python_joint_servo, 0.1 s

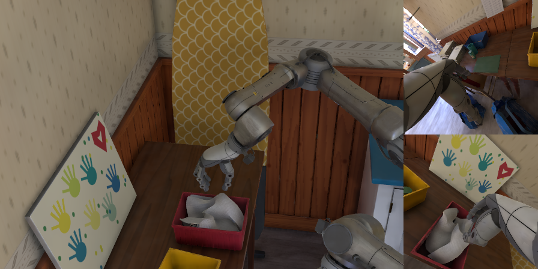R joints -28 98 35 111 -112 77 -115, 464 -560 171, 1 0 -100, 71 -70 0, 36, tips 14 25 134, 25 77 135, 6 78 135, -11 78 131. L joints 101 37 -71 93 -110 87 -102, 606 -46 240, 0 0 -100, -100 0 0, 104, tips 9 10 133, 25 -112 135, 6 -113 135, -11 -113 131. Torso joints 527. Camera 1068 405 1169, -41 -70 -58, -84 54 -6
right.servo_j([-0.484, 1.706, 0.612, 1.942, -1.959, 1.346, -2.004])
right.gripper.move(0.036)
right.move_thumb(0.014, 0.025, 0.134)
right.move_index(0.025, 0.077, 0.135)
right.move_middle(0.006, 0.078, 0.135)
right.move_ring(-0.011, 0.078, 0.131)
left.servo_j([1.765, 0.638, -1.235, 1.631, -1.923, 1.527, -1.774])
left.gripper.move(0.104)
left.move_thumb(0.009, 0.010, 0.133)
left.move_index(0.025, -0.112, 0.135)
left.move_middle(0.006, -0.113, 0.135)
left.move_ring(-0.011, -0.113, 0.131)
torso.move(0.527)

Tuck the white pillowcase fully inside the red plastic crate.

right.servo_j([-0.512, 1.655, 0.580, 2.001, -2.027, 1.323, -1.965])
right.gripper.move(0.029)
right.move_thumb(0.015, 0.027, 0.134)
right.move_index(0.025, 0.073, 0.135)
right.move_middle(0.006, 0.074, 0.135)
right.move_ring(-0.011, 0.074, 0.131)
left.servo_j([1.764, 0.638, -1.235, 1.630, -1.923, 1.526, -1.775])
